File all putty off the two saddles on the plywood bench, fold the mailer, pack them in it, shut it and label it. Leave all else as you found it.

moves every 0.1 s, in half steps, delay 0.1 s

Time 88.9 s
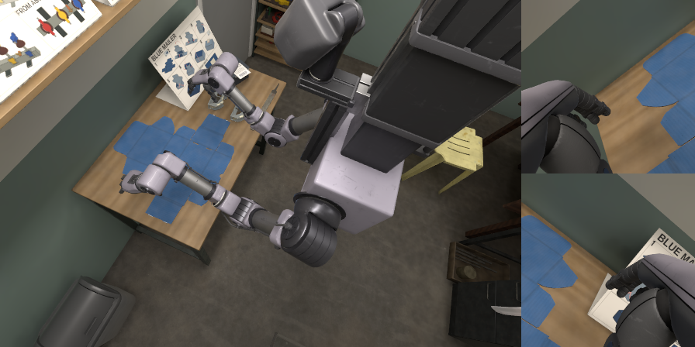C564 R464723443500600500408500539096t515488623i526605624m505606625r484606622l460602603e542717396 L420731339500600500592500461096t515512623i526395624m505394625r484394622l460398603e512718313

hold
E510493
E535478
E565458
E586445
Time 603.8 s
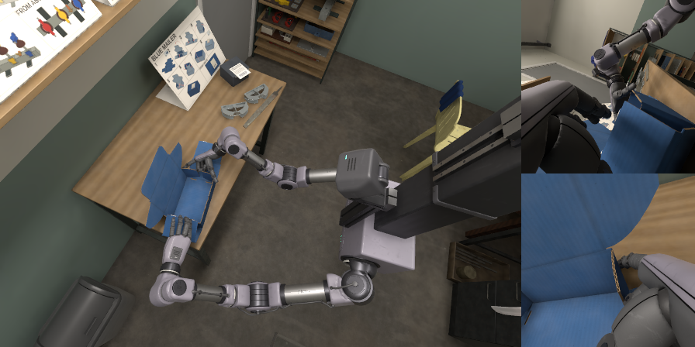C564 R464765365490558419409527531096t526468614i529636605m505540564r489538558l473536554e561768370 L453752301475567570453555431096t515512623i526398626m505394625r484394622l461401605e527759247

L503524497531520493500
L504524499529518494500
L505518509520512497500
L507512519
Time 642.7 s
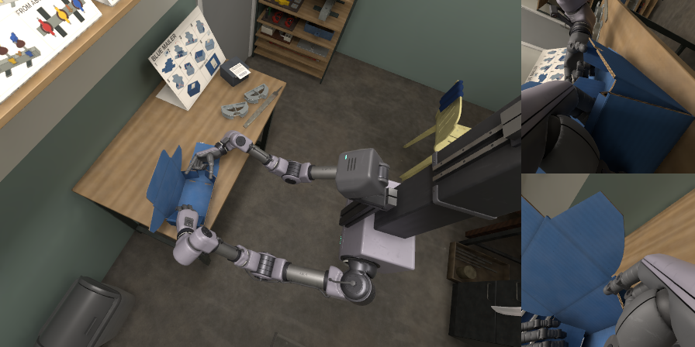C564 R463758366482514403402508519060t517494624i525596627m505543574r489540566l473537560e569777381 L453767318454586524475513404044t516483625i523424626m505424625r487424622l466423609e534769275

Ri500504498
Lt499498499
hold
Rt497501500i501507498
Rt497509501i500501500m500500499r500500499l500500499 Lt500498500
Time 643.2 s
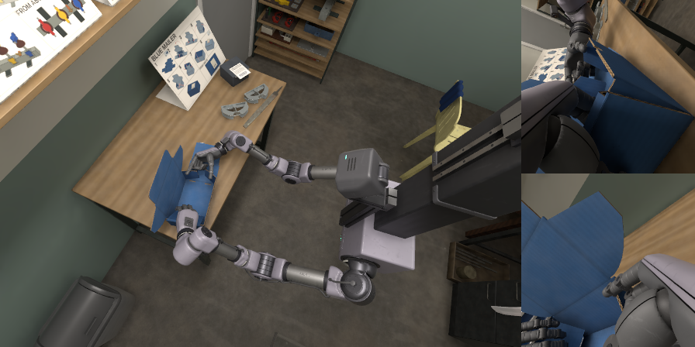C564 R463758366482514403402508519059t518495624i525593628m505543574r489540566l473537560e569777381 L453767318454586524476513404044t515483624i523424625m505424625r487424622l466423609e534769275

Rt498517502i500492501m500500497r500500497l500500497
Rt498522501i499486501
Ri499488501m500500497r500500497l500500497 Li500500501
Ri500492500m500500497r500500497l500500498
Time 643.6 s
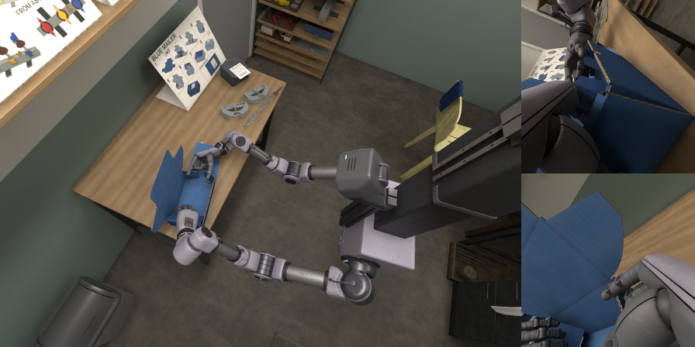C564 R463759366482514403402508519041t519509626i524586629m505544571r489540563l473538557e569777381 L453767318454586524476513404044t515483624i523424625m505424625r487424622l466423609e534769275

Rt496498500i500500499m500500497l500500498
Rt496492500i501505498m500500497r500500497l500500498
Rt496488499i501511498m500500497l500501498 L502502499t500499500i500502499m500501500r500501500l500502500
Rt496489499i501512499m500500497r500501498l500501498 L501504498490494503500m500505500r500505500l501505500
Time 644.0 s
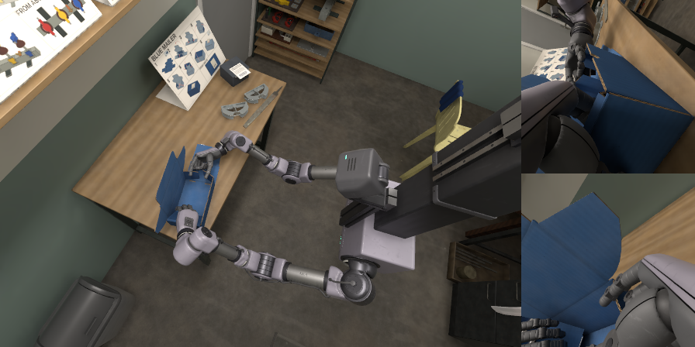C564 R463759366482514403402509519034t519512626i523580628m505544568r489540560l473538555e569777381 L453767318454586524475513404044t515483624i523423626m505424625r487424622l466423609e534769275

Rt497491499i501510499m500501499l500501499 L502508493480488503500t500500501i500501500l501506500
Ri501507499m500500501r500501501l500501501 L502506493484490502500m500505500r500505500l501505500
Rt497496499i501505499m500500503r500500502l500500502 Lt500499500m500499500r500503500
Rt497497500i500504500m500500503r500500503l500500503 Lt501494499i500502500m500499500
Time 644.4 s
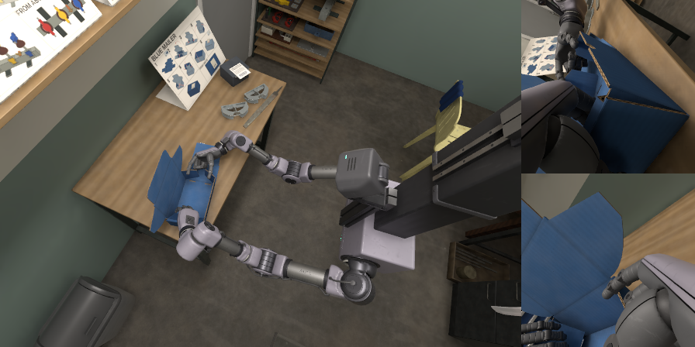C564 R463758366482514403402508519052t518501625i524591627m505544566r488541559l473539553e569777381 L453768317451586513481504402041t515483625i523424626m505429625r487429621l467429609e535769279

Ri500504500m500500503r500499503l500499502 Lt501490498i500505499m500501499
Rt497498500m500500503l500499502 Lt501491498
Rt497501500i500501500r500500502 Lt500492499i499506499m500504500r500501500l500501500
Rt498506500i500496500 Lt500495499r500503500l500502500
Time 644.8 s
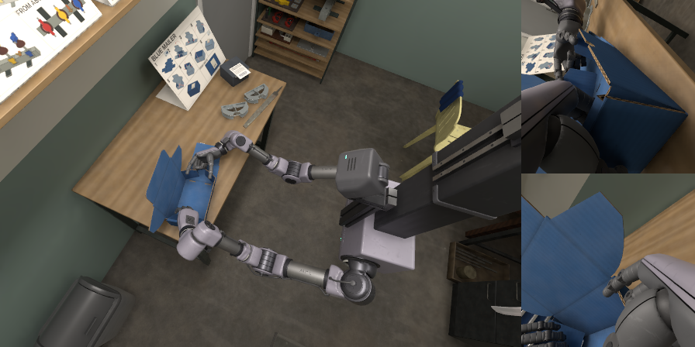C564 R463758366482514403402508519057t518497625i525594627m505544570r489540562l473538556e569777381 L452768317451586512481504402033t516476623i523426625m505429624r487431621l467430609e535769279

Rt498511501i500491500m500500498r500501498l500501498 L504500499t500495499l501503500
Rt497511501i499491500m500500497 L504500499t500494500i500504500m500502500r500503500
Rt497504500i500498500m500500497r500500497l500500498 Ll500502500
Rt497498500i501504500m500500497r500500497l500501498 Lt501493499i500504500m500502500r500502500l500502500
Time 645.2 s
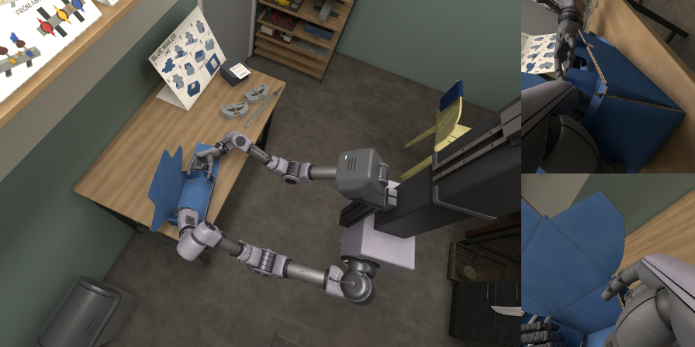C564 R463759366482514403402508519044t519505626i524585627m505544569r488541561l473539555e569777381 L452768316451586512481503402028t515474623i523429625m505432625r487434621l468433609e535769279

Rt497495500i501507500m500500497 Lt501492498i500505499m500503499r500503500l501503500
Rt497494499i501507499m500500499 Lr500503500
Rt497495499i501506499m500500501r500500501l500500501 L502502499498500501500t501492498
Rt497496499i501505499m500500503r500500503l500499502 L500504494494498500500m500502500l500501500
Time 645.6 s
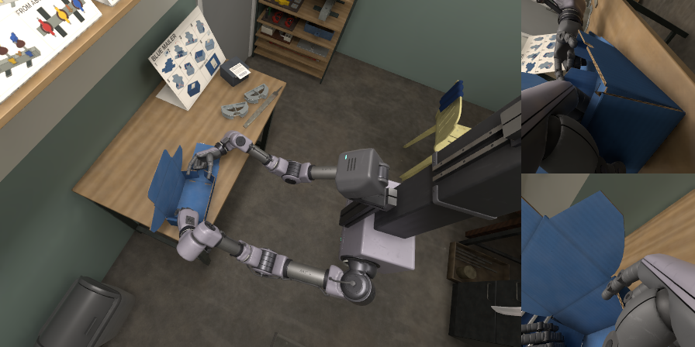C564 R463758366482514403402508519050t518502626i524589627m505544566r488541558l472539553e569777381 L452768316451586512481503402023t515472624i522433625m505435624r488437621l468436609e535769279

Rm500500503 L502506491494498500500
Rt497498500i500503500m500500503r500499503l500499502 L502504493i500503500r500501500l500501500
Ri500503500m500500503l500499502 Lm500502500
Rr500499502 Li500503500r500501500l500501500
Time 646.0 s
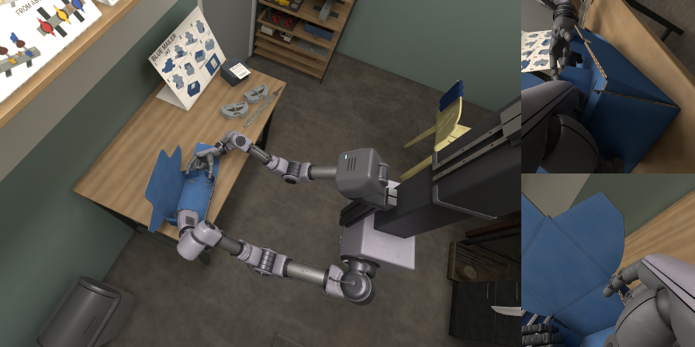C564 R463758366482514403402508519056t518497625i525593626m505544569r489541562l473538555e569777381 L452768315451587509482500402018t515468623i522434625m505436624r488438621l469437609e535769279

Rt497501500i500501500m500500502l500500502 Lt501496500m500503500r500501500l500501500
Rt497506500i500496500m500500501l500500501 Li500503500r500502500l500502500
Rt497511501i499491501m500500497r500501498l500501498 Lt501495499m500503499
Rt497512501i499490501r500500497 Lt501494499i500503499m500503499r500502500l501502500
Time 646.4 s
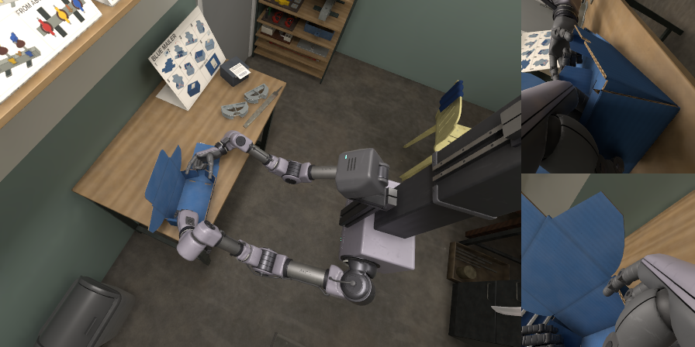C564 R463758366482514403402508519056t518498625i525593626m505544572r489540563l473538558e569777381 L452768315451587509482500402015t515467623i522436625m505438625r488439621l469438609e535769279

Rt497505500i500497500r500500497 Li500503499m500504499r500502500l500502500
Rt497499500i501503500m500500497r500500497l500500498
Rt497496499i501506499m500500497 Lt501494499r500502500l500501500
Rt497495499i501506499r500501499l500501498 Ll500501500
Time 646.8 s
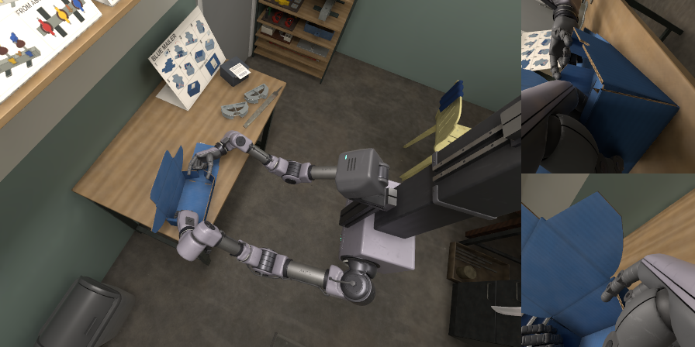C564 R463759366482514403402508519044t519506626i524586627m505544568r489540560l473539555e569777381 L452768315451587509482500402012t515466623i522438624m505440624r488441622l469441609e535769279

Rt497495499i501506499m500500501l500501500 Li500503500r500502500l500501500
Ri501505500m500500502r500500502l500500501 Lt501494498m500503499l500501500
Rt497497500i501504500m500500503l500499502 Ll500501500
Rt497498500m500500503r500500503l500499502 L502502501t501493498r500502499l500502500
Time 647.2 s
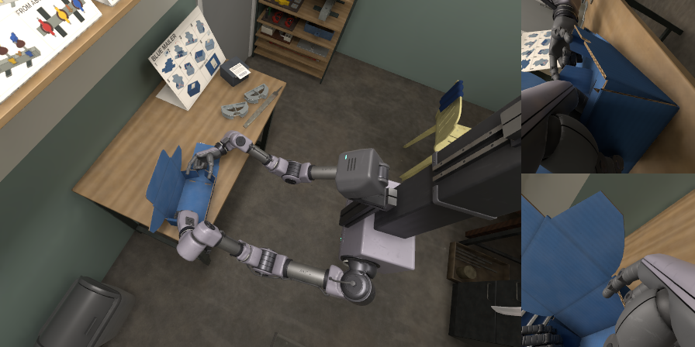C564 R463758366482514403402508519053t518500625i525592626m505544567r488541559l472539554e569777381 L452768315451587509482500402010t515466623i522440625m505441624r488442622l470442609e535769279

Ri500502500l500499502 Lm500502500
Rt497508500i500494500m500500502r500500502 Lt500497499m500501500r500501500l500501500
Rt497515500i499487500m500500499r500499500 Lt500499500i500499500m500499500r500499500l500499500
Rt498522500i499480499m500500497r500500498l500501498 Lt500501500l500498500
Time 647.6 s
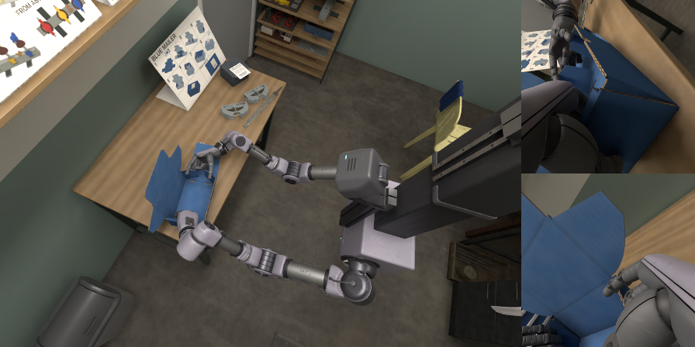C564 R463758366482514403402508519054t518499625i525593627m505544570r489541562l473538556e569777381 L452768315451587509482500402009t515465623i522441624m505442624r488443622l470443609e535769279

Li500499500m500499500r500498500l499498500
Rt497504500i500498500m500500497r500500497l500500498 Lt500501500i500499500m500499500l500498500
Rt496495500i501507501m500500497r500501497l500501498 Li500499500m500498500r500498500l500498500
Rt496491499i501510500m500500497l500501498 Lt500504500i500495500m500495500r500496500l499495500
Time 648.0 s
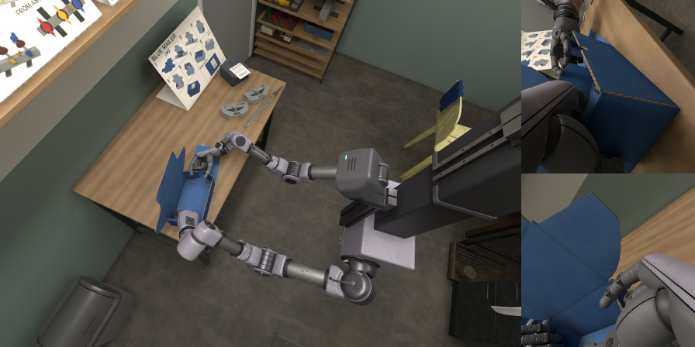C564 R463759366482514403402509519027t519517626i523575626m505544567r488541560l473539554e569777381 L452768315451587509482500402013t515468624i522439625m505440624r488441622l469441609e535769279

Rt496491500i501510500m500501498r500501498l500501498 Lt500506500i501493500m500492500r499492500l498492500
Rt497492499i501508499m500501500r500501500 Lt500507500i501493500r499492500l498492500
Rt497494500i501507500m500500502r500500502l500499501 Lt500503501i501494501m500497501l499494500
Rt497496499m500499504r500499503l500499503 Lm500499501
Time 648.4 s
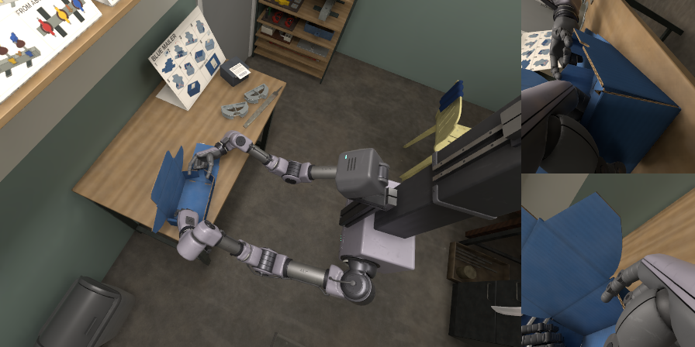C564 R463759366482514403402509519043t518507625i524585626m505545564r488542557l472540552e569777381 L452768315451587509482500402026t515474624i522432625m505433624r488434622l468433609e535769279

Rt497497500i501504500m500499504r500499503
Rm500500504r500499503l500499503 Li500501500
Rt497498500i501503500 Li500503500
Ri500503499m500500502r500499502l500500502
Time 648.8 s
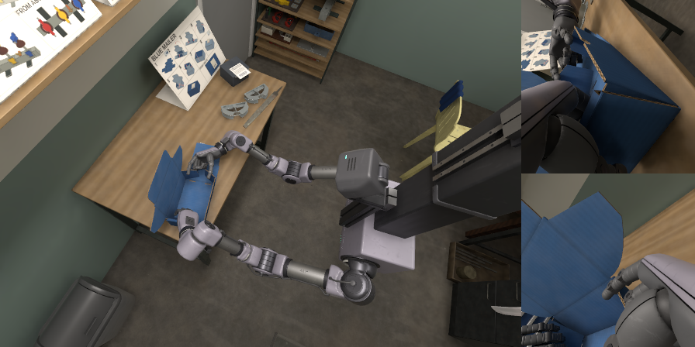C564 R463758366482514403402508519049t518502625i524589626m505544569r489541561l473538555e569777381 L452768315451587509482500402029t515475625i523428626m505431625r487432622l467431609e535769279

Rm500500502 Li500503500
Rt497504500i500498500m500500501 Li500503500
Ri500497500m500500498r500501498l500500498 Li500503499
Rt497502500i500499500m500500497 Li500503499
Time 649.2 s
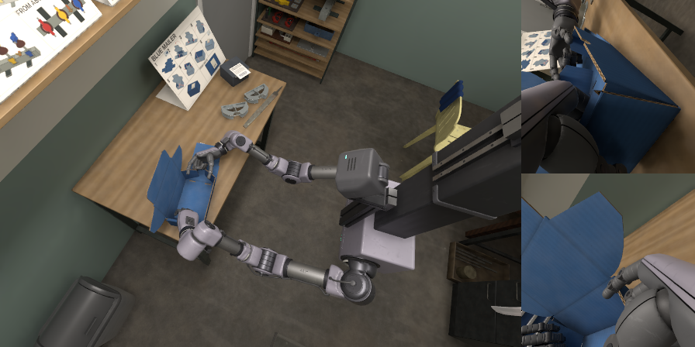C564 R463758366482514403402508519050t518502625i524589626m505544571r489540563l473538557e569777381 L452768315451587509482500402028t515475625i523430626m505432625r487432622l467431609e535769279

Rt497500500i500501500 Li500503499
Rt496499500i500503500
Rt497509500i500493500m500500501r500500501l500500501 Lt500503500i500500499m500498500r500497500l500498500
Rt497516499i499485499m500500501r500499500l500501500 Li500499500
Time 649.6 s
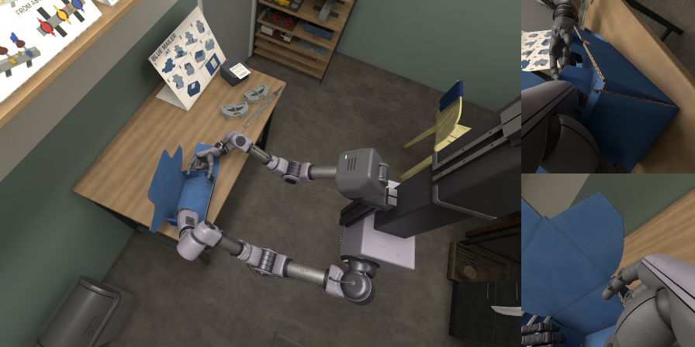C564 R463758366482514403402508519048t518503625i524589626m505544568r488541561l473538555e569777381 L452768315451587509482500402028t515475625i522431625m505432625r487432622l467431609e535769279

Rt498523498i498479498m500500498r500500498l500501498 Li500499500m500498500
Rt497515498i499487498m500500497 Ll500499500
Rt496503499i500499500m500500497r500501497
Rt496494500i501506501m500500497r500501497l500501498 Li500501500
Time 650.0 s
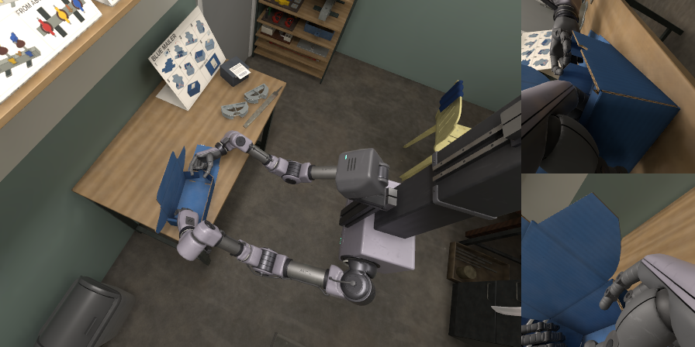C564 R463759366482514403402509519021t519521624i523571625m505544567r488541560l473539554e569777381 L452768315451587509482500402033t515477625i523429625m505429625r487429622l467429609e535769279

Rt496492501i501508501
Rt496492501i501508501m500501499r500501499l500500499
Rt497493500i501507500m500500501r500500501l500499501 Li500501500
Rt497494500i501506500m500500503r500499503l500499502
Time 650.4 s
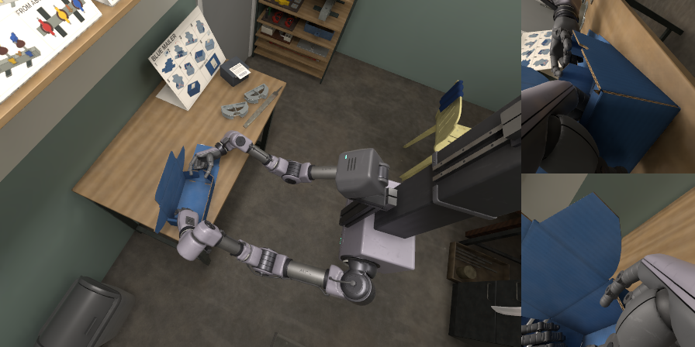C564 R463759366482514403402509519032t518514625i523578626m505544564r488542557l472540552e569777381 L452768315451587509482500402033t515477625i523429625m505429625r487429622l467429609e535769279

Ri501505500m500500504r500499504l500499503
Rt497497500l500499503
Ri500504500m500500503r500499503
Rt496498500m500499503l500500502 Li500501499
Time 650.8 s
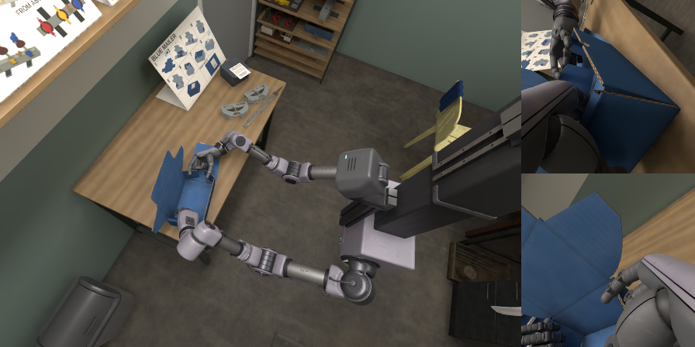C564 R463759366482514403402509519040t519509625i524582626m505544568r488541561l473538555e569777381 L452768315451587509482500402033t515477625i523429626m505429625r487429622l467429609e535769279

Rr500499502
Ri500503500m500500502r500500502
Rl500499501
Rt497510499i499492499
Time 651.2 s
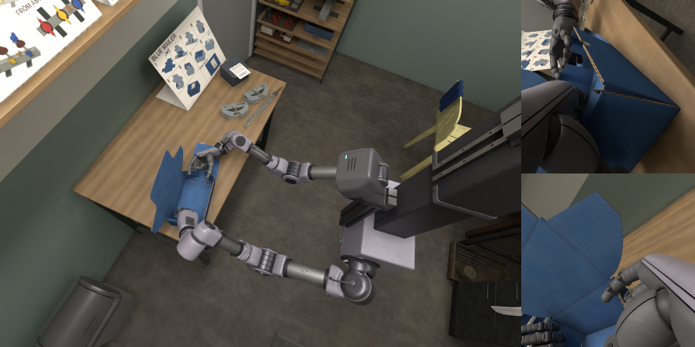C564 R463759366482514403402509519042t518507625i524584626m505543571r489540563l473538557e569777381 L452768315451587509482500402033t515477625i523429625m505429625r487429622l467429609e535769279

Rt498517498i499485498m500500499r500500499l500500499
Rt498523497i499480497m500500497r500500497l500500498
Rt497516498l500500498
Rt497504499i500497500m500500497r500500497l500500498 Li500502501
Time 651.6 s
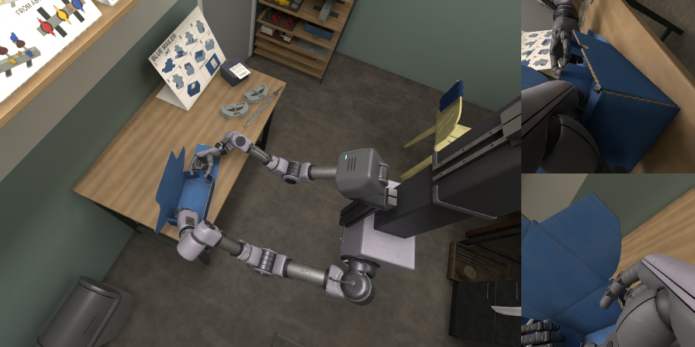C564 R463759366482514403402509519021t519521624i523571624m505544571r489540563l473538556e569777381 L452768315451587509482500402033t515477625i523428625m505429625r487429622l467429609e535769279

Rt496496500i501505501m500500497r500500497l500500498
Rt496493501i501509502m500500497l500501498
Rt496493501i501509501m500500497r500501498l500501498
Rt496493501i501507501m500500499l500501499
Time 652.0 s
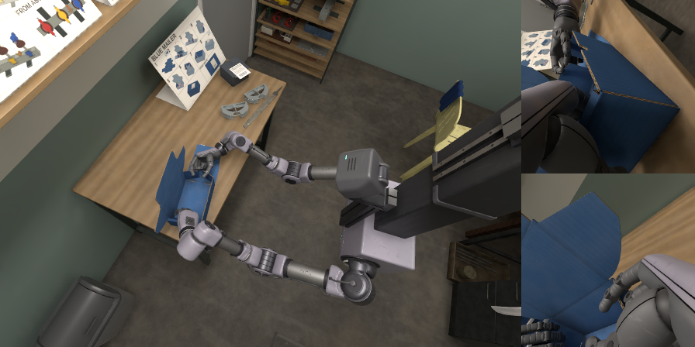C564 R463759366482514403402509519019t519522623i523570624m505544567r489540559l473538554e569777381 L452768315451587509482500402033t515477625i523429626m505429625r487429622l467429609e535769279

Ri500506500m500500501r500501501l500500501
Rt496495500m500500503r500500503l500500502 Li500501499
Ri501504501m500500504l500499503
Rr500499503
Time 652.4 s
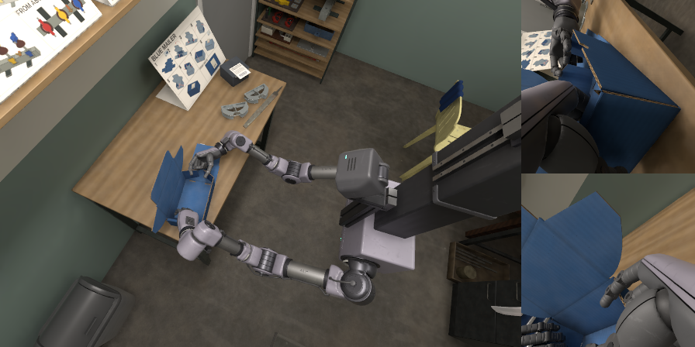C564 R463759366482514403402509519028t518516624i523576625m505544567r488541559l473539554e569777381 L452768315451587509482500402033t515477625i523429626m505429625r487429622l467429609e535769279

Rt497497500i500503500m500500503l500499502
Rr500499502
Rt497498500m500500502l500500501 Lt500496500i500499500m500504500r500503500l501503500
Rt496500500i500502500m500500502r500500502l500500502 Lt500494500m500505500r500505500l501505500
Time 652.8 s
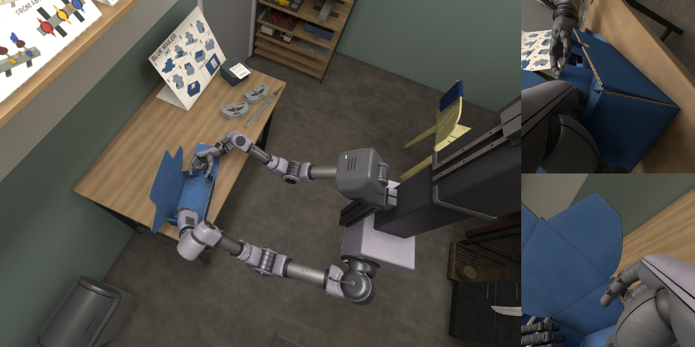C564 R463759366482514403402509519032t518514624i523577625m505544571r489540562l473538557e569777381 L452768315451587509482500402033t515477625i523429625m505429625r487429622l467429609e535769279

Rt496501500i500500501m500500502r500500503l500500502 Lt500494500m500505500r500505500
Rm500500502l500500502 Lt500494499m500500499r500505500l501505500
Rt496501500m500500503 Lt500495499m500500499r500505500l501505500
Rt495501500 Lt500496500r500505500
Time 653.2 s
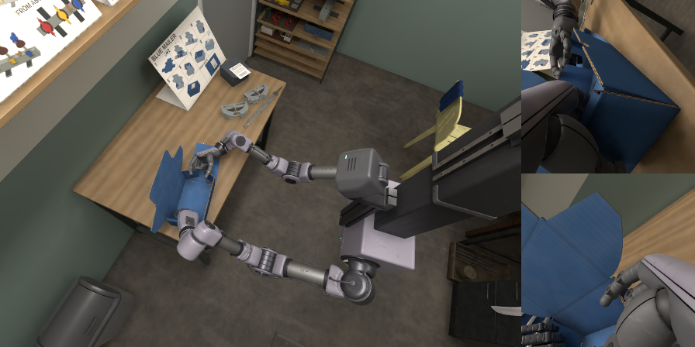C564 R463759366482514403402509519031t518514625i523577626m505543573r489540565l473538559e569777381 L452768315451587509482500402025t515471625i523428625m505432626r488434622l468434609e535769279

Lt500500501r500503500l501504500
Rt494501499i500501499 Lt501497499i500502500m500501500r500499499l499497500
Lt501492497i500505499m500503499
Rt493501499 L501500498500498500500t501487496i499507499m500504499
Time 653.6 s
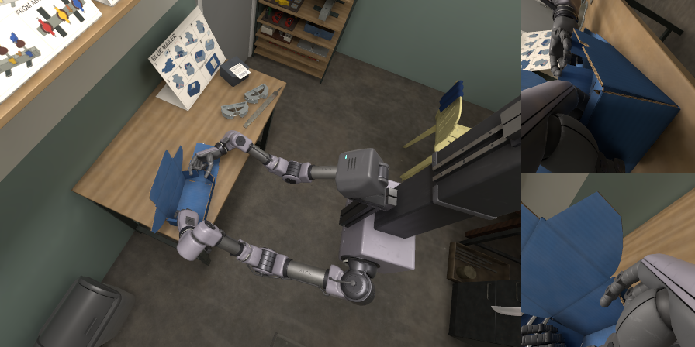C564 R463759366482514403402509519030t518515625i523577626m505543575r489540566l473538559e569777381 L452768315451587509482500402023t515469625i523429625m505432625r488436622l469438609e535769279

Ri500502500 Lt501489496r500501500
Rt492501499m500501500 L502502501t501490497i500505499m500504499l500501500
Rt492500500 L503506503m500504499l500502500
Ri500502501 L505510503r500501500
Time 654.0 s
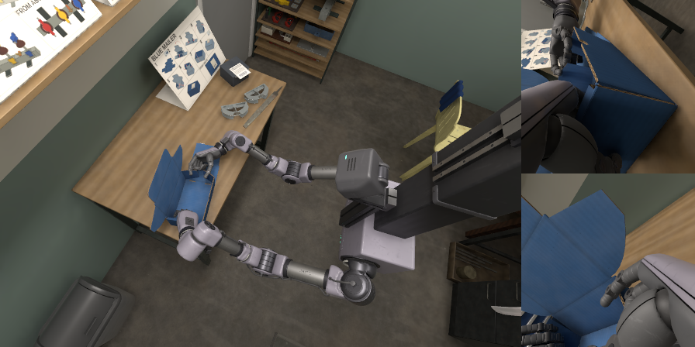C564 R463758366482514403402509519029t517516624i523577625m505543575r489540566l473538559e569777381 L452768314451587508483500401013t515463623i522434624m505435624r488436621l468434609e535769279

L505514503t502492498r500501500l500502500
Rm500499500 L503516503t502491498
Rt492499499 L505516505r500501500
L505514505i500502500m500501500r500501500
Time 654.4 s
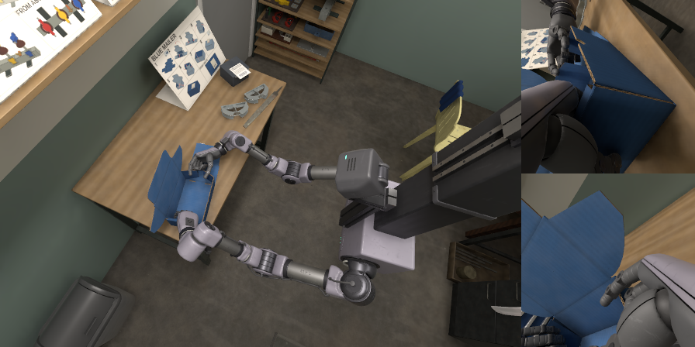C564 R462758366482514403402509519030t516516625i523578626m505544575r489540566l473538559e569777381 L452770314450586508483500401011t514463623i522436624m505437624r488437621l469437609e536770279

Ri500501499 Lm500502500l500501500
Lt503491497i500502500r500501500
Rt492499499 Lt503491497i500502500l500501500
Lt503490497r500501500l500501500
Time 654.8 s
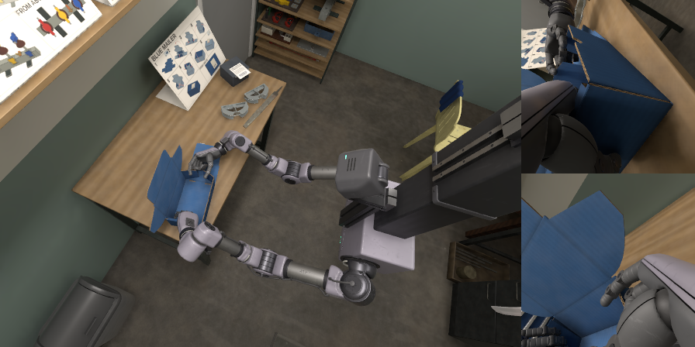C564 R462758366482514403402509519030t516516624i523577625m505543575r489540566l473538559e569777381 L452771314450586508483500401009t514462623i522438624m505438624r488439621l469438609e536770279

Lt501495499i500501500m500501500
Rt492499500 Lt500499500i500500499m500501500r500499500l500499500
Rm500501500 Lt500501500i500499500m500499500
Ri500501501 Li500498500r500498500l500498500
Rt491499499 Lt500500499m500498500l500498500
Li500498500m500498500r500498500
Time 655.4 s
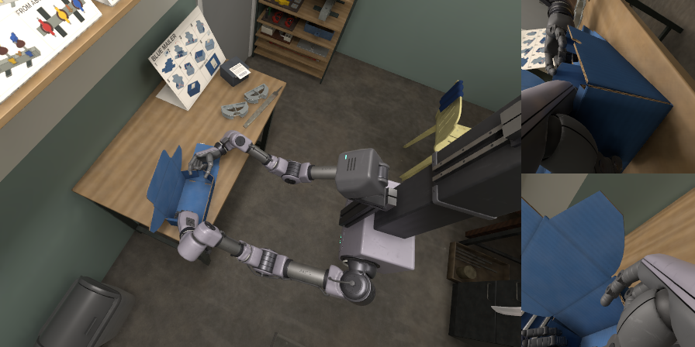C564 R462758366482514403402509519031t515515625i523578625m505544574r489540566l473538559e569777381 L452771315451587508483500401014t513466624i522437624m505437624r488438621l469437609e536770279

Lt501502499i500495500m500495500r500495500l499496500
Rm500500499 Lt502508501i501492501m500495501r499494500l499494500
Rm500499500 Lt502510501i501492501m500495501
Lt501507501i501493501
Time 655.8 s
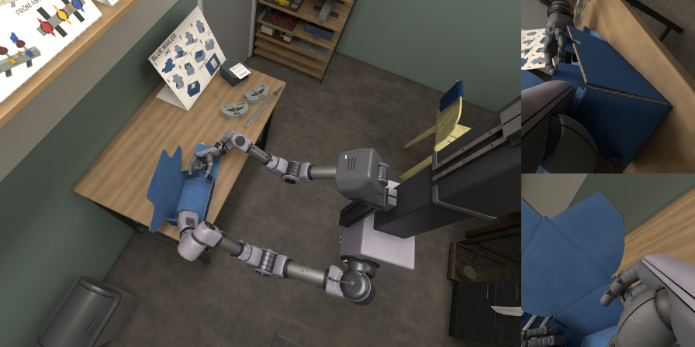C564 R462758366482514403402509519031t515515625i523578626m505544574r489540566l473538559e569777381 L452771315451587509483500401022t514469623i522431624m505433624r487433621l468433609e536770279

L503502497499500498500i500499500
L503504497498500494500i500502500m500499500
L504504499498500492500i500504500
Rt492499499i500500499 L504504499498500492500i500503500
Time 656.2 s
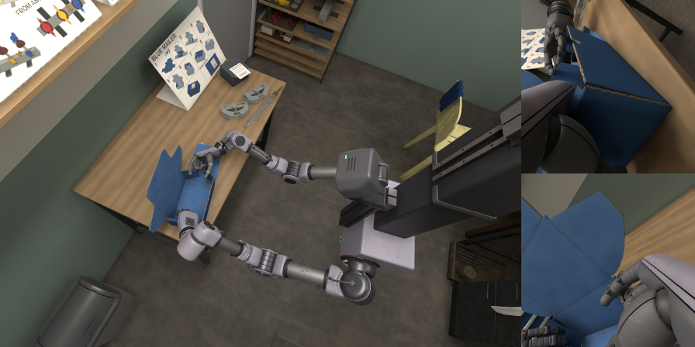C564 R462758366482514403402509519031t515515625i523578626m505543574r489540566l473538559e569777381 L452772315452588508483500401033t515476624i523426625m505429625r487431621l467430609e536770279

L504506499499500490500t500499500i500503500
L506506498499498490500m500501500
L505506496498498492500i500502500m500502500
L504504499
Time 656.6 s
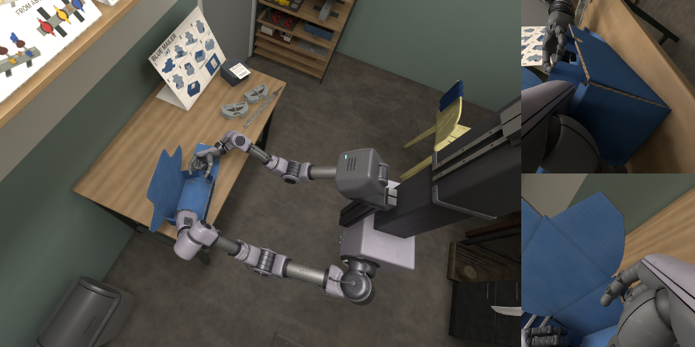C564 R462758366482514403402509519030t515515624i523577625m505543574r489540566l473538559e569777381 L453773315458591507484500401031t515476624i523429625m505429625r487431621l467430609e534767279

Rm500501500 Li500502500
Ri500500501
hold
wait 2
L506504498
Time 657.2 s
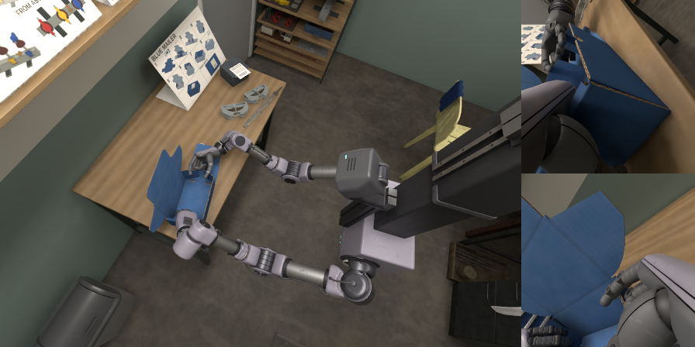C564 R462758366482514403402509519031t515515624i523578626m505544574r489540566l473538559e569777381 L453773315460591506484500401030t515475624i523430625m505431625r487431621l467430609e534767279

hold
Rt493499499 Li500500501
Li500500501
Li500500499
Ri500500499 Li500503499m500501500r500501500l500501500
Lt500496500m500505500r500505500l501505500
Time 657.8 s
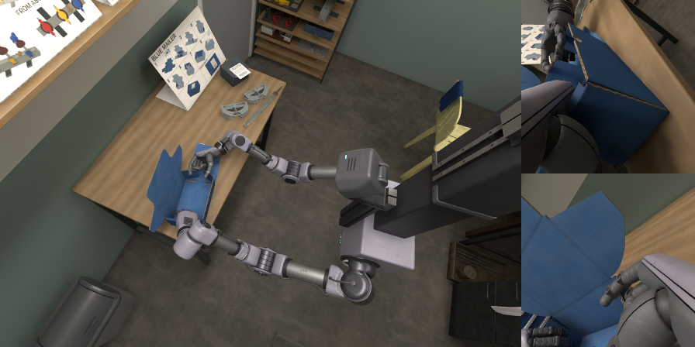C564 R462758366482514403402509519030t515516624i523577626m505544574r489540566l473538559e569777381 L453773315460591506484500401030t515475624i523430625m505431625r487431621l467430609e534767279

Li500500501
Lt500496500i500499500m500505500r500505500l501505500
Rm500499500 Lt500496500m500499500r500505500l501505500
Lr500505500l501504500
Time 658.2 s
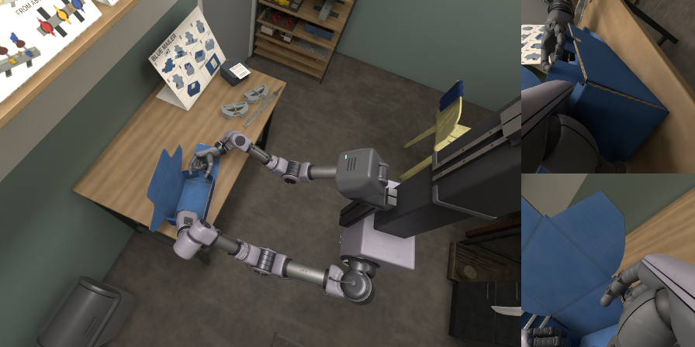C564 R462758366482514403402509519030t515516624i523577625m505544574r489540566l473538559e569777381 L453773315460591506484500401023t515471624i522430626m505435626r488436622l468436609e534767279

Ri500501501 Lt500497500r500501500l501505500
Lt500497500r500499500l501505500
Rt492498500 Lt500496500l501505500
Lt500495498i500503499m500502499r500501500l499496500
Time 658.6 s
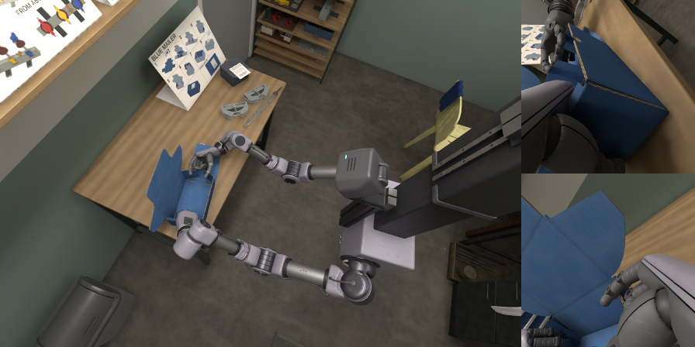C564 R462758366482514403402509519030t515516624i523578626m505543574r489540566l473538559e569777381 L453773315460591506484500401022t515468624i523430625m505433626r488437622l469441609e534767279

Rt493498500 Lt502480492i499511497m500507497r500503499
Lt504467484i499519494m500510496r500505498
Lt505464481i499518494m500510496
Lt505466482m500507498r500504499l500502500
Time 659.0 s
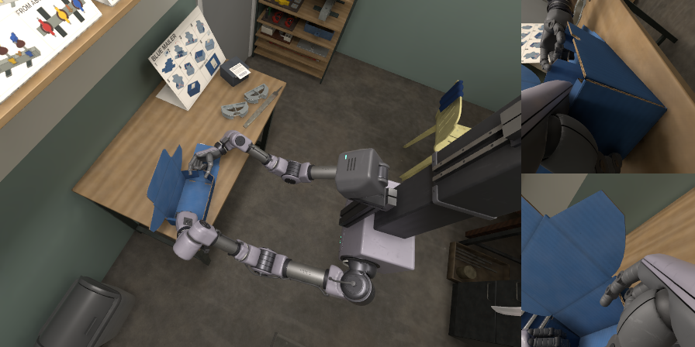C564 R462758366482514403402509519031t515515625i523577626m505543574r489540566l473538559e569777381 L453773314460591505484499401006t515462622i522441622m505440623r488440621l469437609e534767279

Rt493500499 Lt505466482i499509497m500505499
Li499510497m500505499
Lt506466481r500503499l500503499
Ri500501499 Lm500506498
hold
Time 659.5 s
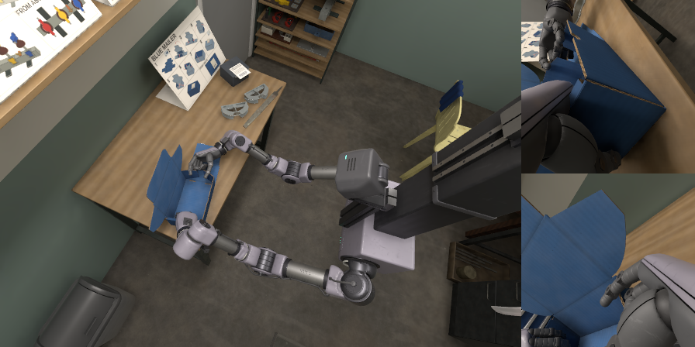C564 R462758366482514403402509519030t515515624i523577626m505543574r489540566l473538559e569777381 L453773314460591505485498401003t515461623i521442623m505442623r488441621l469440609e534767279

hold
hold
L505500505506504500500l499500500
Ri500501501 L505500503510506499500t505472486i500506498m500504499
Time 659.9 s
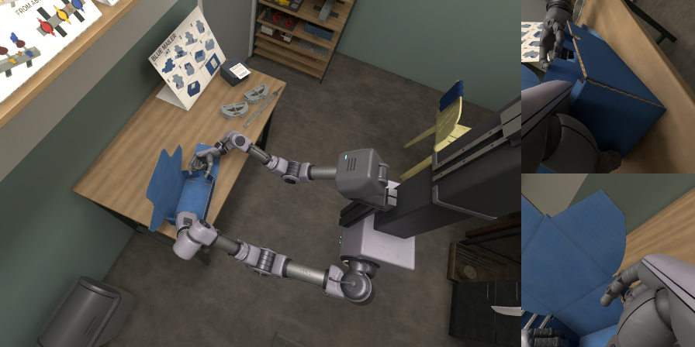C564 R462758366482514403402509519030t515515624i523577625m505543574r489540566l473538559e569777381 L453773314460591505484499401003t515461623i521443623m505442623r488441621l469441608e534767279

L506502500512506499500t504479490i500503499m500502499r500502500l499499501
L506502500512506499500t503483493i500501500m500501500r500501500
Ri500501500 L506502498512506499500t502485494i500499500m500500499
L506502498512506499500t502487495i500498500m500499500
